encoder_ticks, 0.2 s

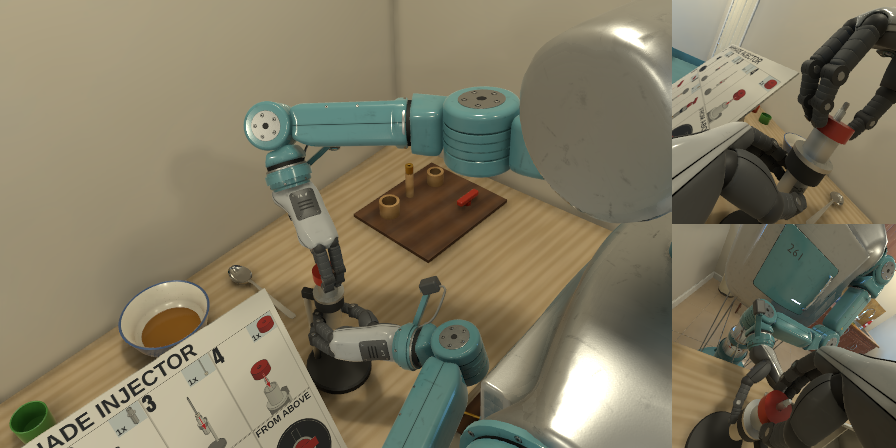R joints 89 -6 -86 30 117 -106 -114, 480 -16 236, -1 -2 -100, -90 43 0, 36, tips 15 19 124, 24 71 126, 6 70 126. L joints 29 1 -74 89 129 96 -16, 475 -13 143, 89 -31 -33, -33 -94 -1, 25, tips 16 -25 125, 24 -65 126, 7 -65 125. Torso joints 403. Base. Camera -16 375 857, 58 -49 -65, -71 -70 -10
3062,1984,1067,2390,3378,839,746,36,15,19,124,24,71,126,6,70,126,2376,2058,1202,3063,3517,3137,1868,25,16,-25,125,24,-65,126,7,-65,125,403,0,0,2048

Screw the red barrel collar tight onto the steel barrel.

3062,1988,1069,2394,3378,842,751,35,15,23,124,24,70,126,6,70,125,2377,2057,1202,3062,3517,3137,1868,10,17,-40,121,23,-55,123,6,-59,123,403,0,0,2048
